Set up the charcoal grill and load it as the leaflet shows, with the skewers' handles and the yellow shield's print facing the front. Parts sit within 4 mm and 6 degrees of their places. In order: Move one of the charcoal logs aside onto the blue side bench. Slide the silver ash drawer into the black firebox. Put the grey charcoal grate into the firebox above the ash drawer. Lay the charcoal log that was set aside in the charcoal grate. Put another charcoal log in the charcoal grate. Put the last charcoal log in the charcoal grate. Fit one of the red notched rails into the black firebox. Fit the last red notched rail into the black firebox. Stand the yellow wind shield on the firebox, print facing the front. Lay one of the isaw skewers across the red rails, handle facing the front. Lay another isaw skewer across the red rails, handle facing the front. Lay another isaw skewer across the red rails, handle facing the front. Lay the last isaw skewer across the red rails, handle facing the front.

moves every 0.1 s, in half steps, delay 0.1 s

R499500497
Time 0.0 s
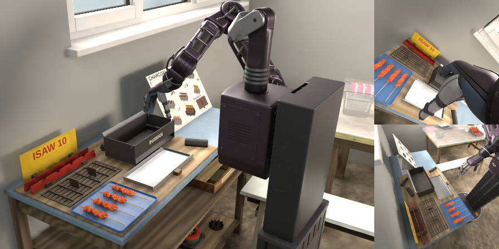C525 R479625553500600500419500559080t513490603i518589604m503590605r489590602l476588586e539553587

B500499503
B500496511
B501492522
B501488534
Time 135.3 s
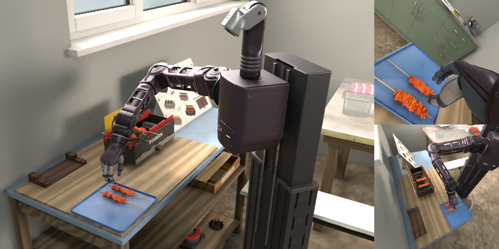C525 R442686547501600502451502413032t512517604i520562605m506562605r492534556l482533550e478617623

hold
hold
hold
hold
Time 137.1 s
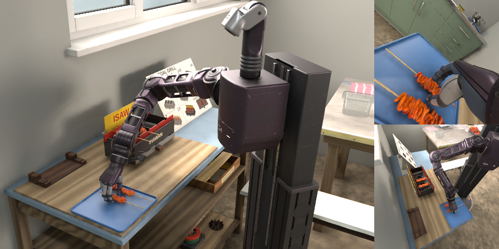C525 R441703543501600501451502413032t512517604i520562605m506562605r492534556l482533550e475626616

Rt500506500i500494500m500494500
Rt500503500i500497500m500498500
Rt501506499i499497499m500497499r500500498l500500498
Rt500503500i500495500m500495500r499500500l501500500
R501500498i500496500
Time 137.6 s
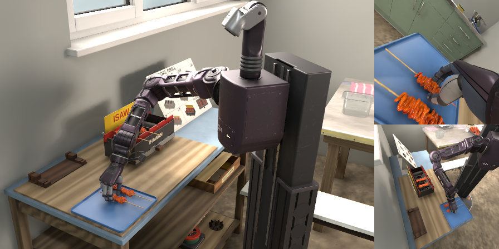C525 R441703543501600501451501413024t513521604i520558605m506558605r492534555l482533550e475626616

Rt500498500i500501500m499500500r500500501l500500501
Rt501504499i499501499m500500499r500500499
Rt501506499i499500500r500500497l500500498
Ri500498500m500497499
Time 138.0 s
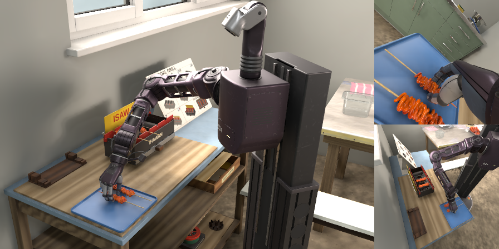C525 R441703543501600501451501413023t513521604i520557605m505557605r491534555l482532550e475626616

Rt500504499
Ri500496499m500496499r500500498l501500498
Rt500504499r500500498
Rr500500498l501501498
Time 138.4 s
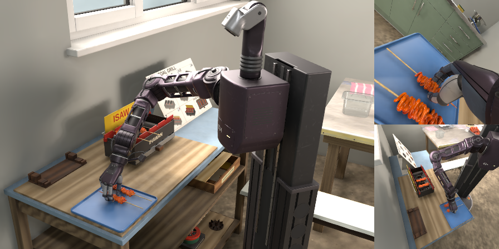C525 R441703543501600501451501413021t513522604i520556605m506556605r491534552l482533547e475626616

Rt500505499r500501498
R501486503
R502464507
R505442527l500501499
R512432557
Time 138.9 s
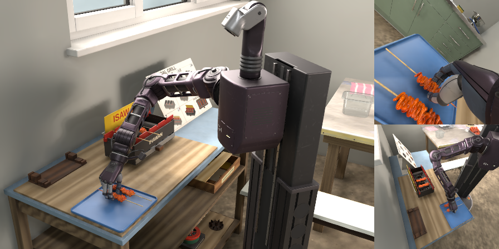C525 R441700544501600501451501413021t513522604i520556605m506556605r492535550l483534546e475625618

R519430581
R520430589
R518430589
R516430588
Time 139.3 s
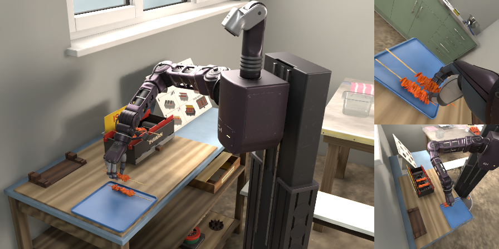C525 R444686558500600501451501413021t513522604i520556605m506556605r492535550l482534545e485615630

R517434591
R520442596
R520454600501498498500
R519466604
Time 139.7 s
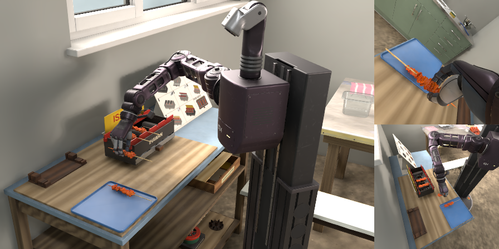C525 R447673577500600501451501413021t513522604i520556605m506556605r492535550l482534545e502607640

R518478608
R519488610e568494517
R521496611e563502513
R521500611502498501500e554508510
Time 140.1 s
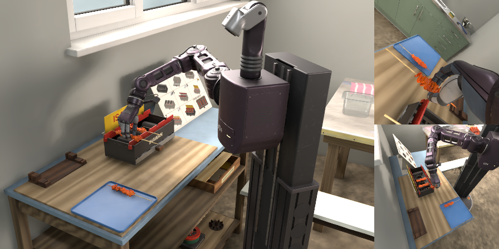C525 R451668598501600501452501412021t513522604i520556605m506556605r492535550l482534545e517603645

R521500611e543502504
R519500610e530504504
R519502610
R519504610
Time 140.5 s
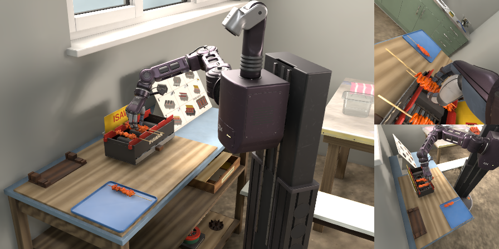C525 R456668621500600501452501412021t513522604i520556605m506556605r492535550l482534545e527604646

R518510606
R517518597
R513522579501498498500
R509520558
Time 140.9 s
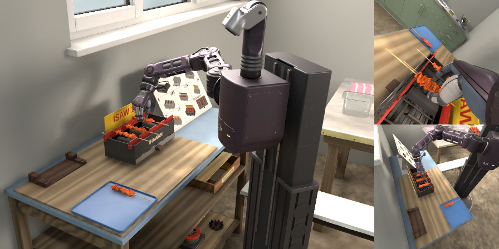C525 R459670643500600501452501412021t513522604i520556605m506556605r492535550l482534545e528606646

R505512534
R502504511502500501500
R500500500
hold
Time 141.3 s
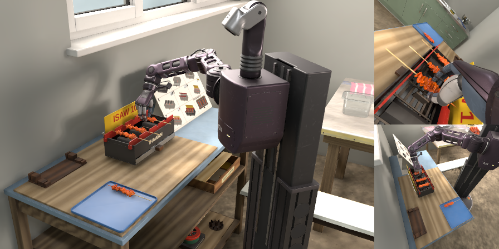C525 R461673651501600501453501412021t513522604i520556605m506556605r492535550l482534545e525607646

hold
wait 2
R499498496
hold
hold
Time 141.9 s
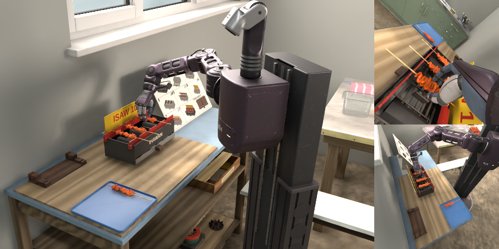C525 R461673651501600501453501412021t513522604i520556605m506556605r492535550l482534545e525607646

hold
R494512498499500497500
R490526499498500495500
R490532499
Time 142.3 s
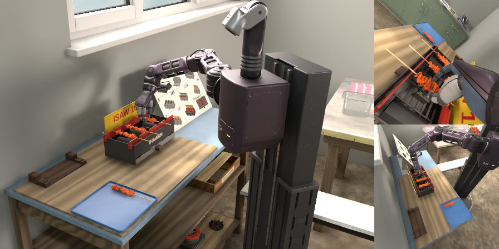C525 R460675651502600501453501412021t513522604i520556605m506556605r492535550l482534545e524607646

R494526498499500497500t500504500i500499500m499499500
R499514497501500498500t500501500m500499500
Rt500499500i500501500m500501500
Rt500497500i500503500m501503500
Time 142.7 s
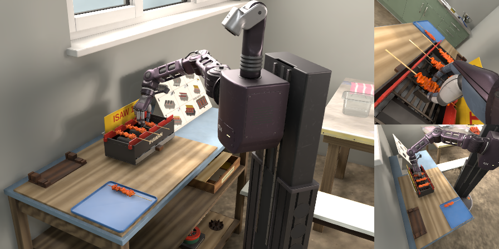C525 R459679651504600500453502412022t513522604i520556605m505556605r492535550l482534545e519608645

Rt500497500i500503500m500503500
hold
Ri500502500m500502500r500500502l500500501
Rt500499500m500502500r500498503
hold
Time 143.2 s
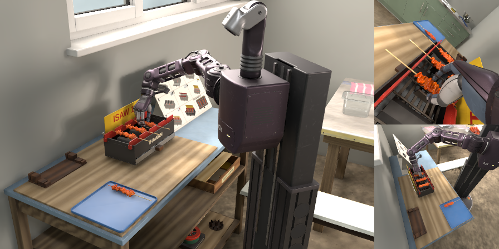C525 R459679651504600500453502412028t512519604i520560605m506559605r492535550l482534545e519608645

Rt500499500r500499502l501498503
Rr500500502
Rl500499503
hold
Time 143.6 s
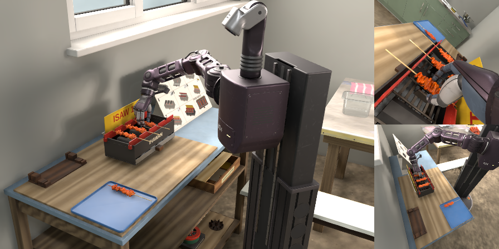C525 R459679651504600500453502412030t512518604i520561605m506561605r492533554l482533548e519608645

Rr500501501
R499484496l500500501
R499458496
R498444474t500499500i500501500m500501500
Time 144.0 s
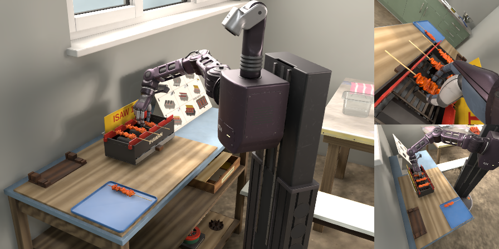C525 R459677651504600500453502412030t512518604i520561605m506561605r492534555l482533550e520608645

R495452435
R491472399
R486488381499502502500
R485496378499502502500
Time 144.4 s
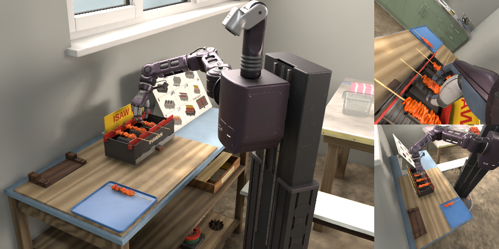C525 R458669637504600501453502412032t512517604i520561605m506562605r492534555l482533550e526606646

R486498376
R488502377
R488504377499500502500
R487512379
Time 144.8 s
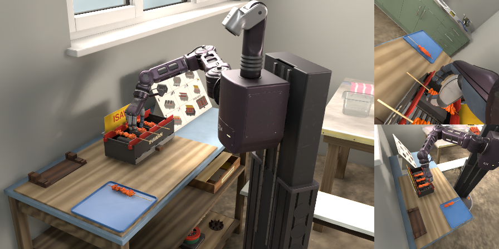C525 R455670614503600501452502412032t512517604i520561605m506562605r492534555l482533550e524604646

R487518379499502502500
R488524382
R488530382
R488536383499500502500
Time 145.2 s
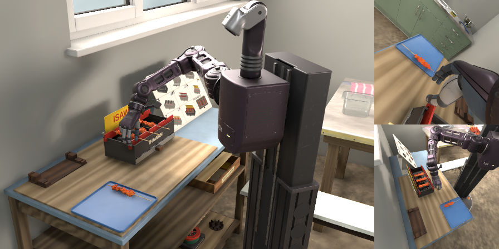C525 R452673590502600501452502412032t512517604i520561605m506562605r492534555l482533550e514604644

R489542386
R490544389
R490544395499502502500
R491536410e427526454
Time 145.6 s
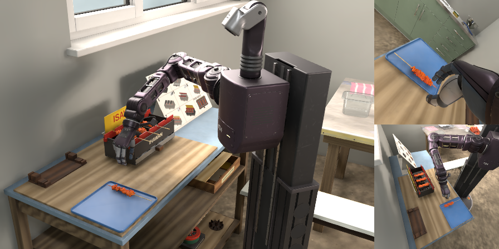C525 R450682568501600501452502412032t512517604i520561605m506562605r492534555l482533550e497610638

R493528428e441522456
R495518454
R499510478
hold
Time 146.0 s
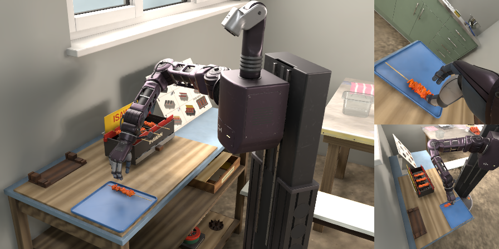C525 R448688555501600501451501413032t512517604i520561605m506562605r492534555l482533550e485614629

hold
R502498501
R501502498
R499520496
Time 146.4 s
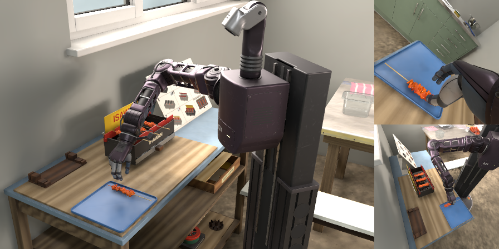C525 R448687555501600501451501413032t512517604i520561605m506562605r492534555l482533550e485615629

R496542492
R496556492
R497558490
R498550493
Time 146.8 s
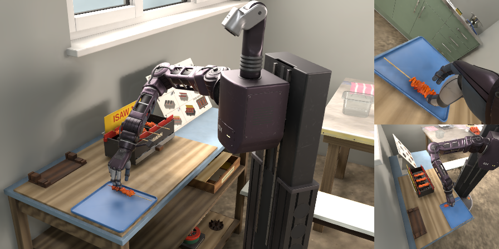C525 R447696554501600501451501413032t512517604i520561605m506562605r492534555l482533550e482618627

R501538498
R501522498
hold
hold
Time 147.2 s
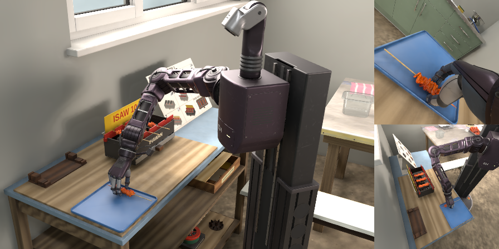C525 R447703554501600501451501413032t512517604i520561605m506562605r492534555l482533550e481622624

Rt500506500i500495500m500494500
Rt500503500i500497500m500498500
Rt501506499m500497499r500500499l500500499
Rt500504500i500496500m500495500r500500501l501500500
Rm500495500r500500501
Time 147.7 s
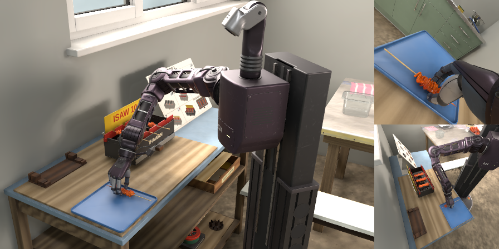C525 R447703554501600501451501413025t512521604i520558605m506559605r492534555l482533550e481622624

Rt500497500i500495500m500501500
Rt500503499i500500499m499500499r500500499
Rt501507498i500500499m499499499r500500497l500500498
hold
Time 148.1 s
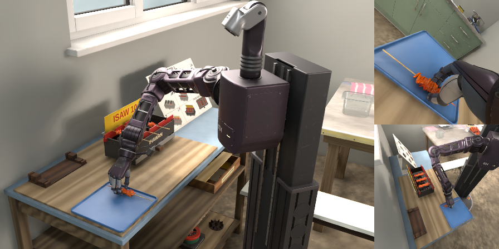C525 R447703553501600501451501413023t512520604i520555605m506557605r492534556l483533550e481622624

Ri499498500m500497499l500500498
Rt500504500r500500498l500500498
Rr500500498
Rr500500498l500500498
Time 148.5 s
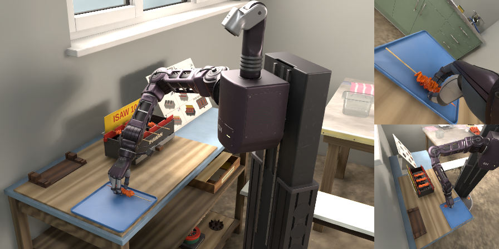C525 R447703554501600501451501413021t513523604i520557605m505557605r492534553l482533548e481622624

hold
Rt500506499i500497500r500501499l500501499
hold
R504500501
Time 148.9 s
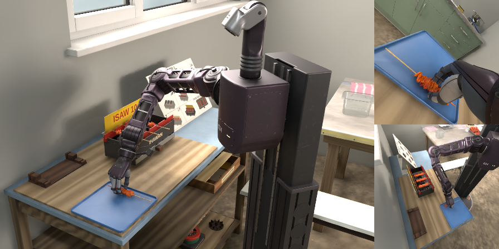C525 R447703554501600501451501413021t513523604i520557605m505556605r492534551l482533546e481622624

Ri500497499m500497500r500501499
hold
hold
R502476505
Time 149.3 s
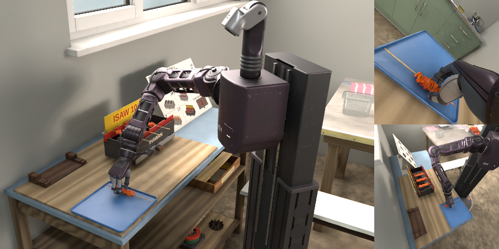C525 R447703554501600501451501413021t513523605i520556605m505556605r492535550l482534545e481622624

R505450517
R510432546
R517430574
R520428589
